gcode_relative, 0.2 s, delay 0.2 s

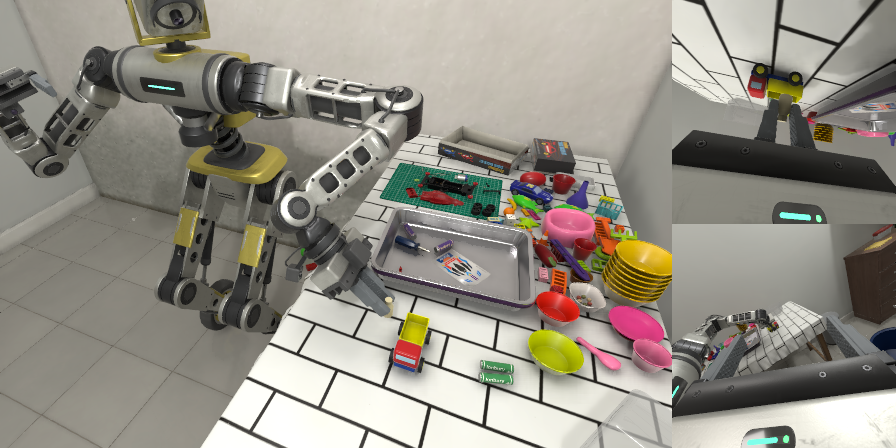R 366 -78 331, 29 95 -7, 92 -30 -24, 110. L 331 584 78, 1 74 -67, -100 1 0, 17. Camera 759 681 552, -75 -31 -59, -38 92 -1

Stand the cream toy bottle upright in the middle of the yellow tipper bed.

T2 G91 G1 X-0.4 Y17.0 Z-9.4 A0.3 B0.0 C0.1 S13.6
